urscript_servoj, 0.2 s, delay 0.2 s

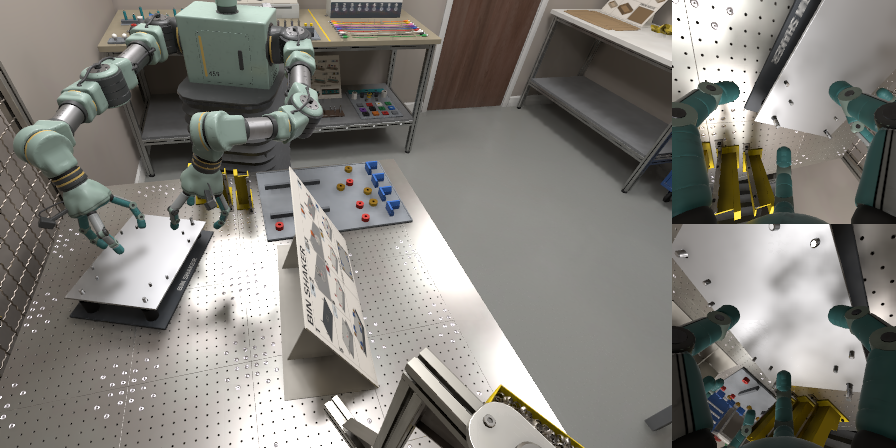R joints 88 4 -87 14 -98 92 -51, 723 -94 112, 13 41 -90, -83 -44 -33, 93, tips 0 -55 147, 47 28 147, -47 27 147. L joints 80 15 -62 60 -136 109 -25, 653 63 140, 10 -32 -94, 85 -47 25, 94, tips 0 55 146, 47 -27 147, -47 -27 147. Torso joints 323. Base. Camera 1293 419 767, -73 -2 -69, -8 100 6
servoj([1.5372, 0.0658, -1.5146, 0.2403, -1.7036, 1.6057, -0.8961]) # right
rq_move(88) # right
set_thumb([0.000, -0.055, 0.147]) # right
set_index([0.047, 0.028, 0.147]) # right
set_middle([-0.047, 0.027, 0.147]) # right
servoj([1.3991, 0.2643, -1.0850, 1.0431, -2.3804, 1.9050, -0.4441]) # left
rq_move(87) # left
set_thumb([0.000, 0.055, 0.146]) # left
set_index([0.047, -0.027, 0.147]) # left
set_middle([-0.047, -0.027, 0.147]) # left
set_torso([0.323])
set_base([0.000, 0.000, 0.0000])

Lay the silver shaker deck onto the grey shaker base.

servoj([1.5245, 0.1319, -1.4621, 0.4251, -1.7884, 1.5174, -0.7783]) # right
rq_move(87) # right
set_middle([-0.048, 0.027, 0.147]) # right
servoj([1.3997, 0.2628, -1.0854, 1.0416, -2.3805, 1.9043, -0.4439]) # left
rq_move(88) # left
set_index([0.048, -0.028, 0.147]) # left
set_middle([-0.047, -0.027, 0.146]) # left
set_base([0.000, 0.000, 0.0003])
